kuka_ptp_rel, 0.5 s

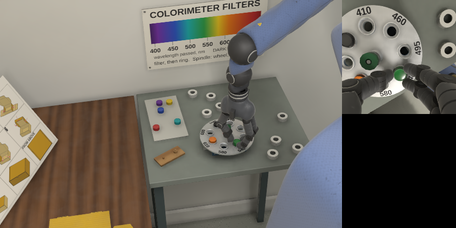R joints 113 25 -114 126 -67 8 -24, 581 -46 73, 0 0 -100, -84 -54 0, 15, tips 0 -21 177, 15 17 177, -15 17 178. Torso joints 651. Camera -438 681 1226, 69 -33 -64, -47 -88 -5

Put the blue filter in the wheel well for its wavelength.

PTP_REL {A1 1.68, A2 0.19, A3 1.45, A4 -0.75, A5 -0.99, A6 2.79, A7 -0.01}
GRIP(21.4)
SET_thumb({thumb_x 0.0, thumb_y -1.7, thumb_z 0.3})
SET_index({index_x 0.0, index_y 2.8, index_z 1.0})
SET_middle({middle_x 0.0, middle_y 2.2, middle_z 0.1})
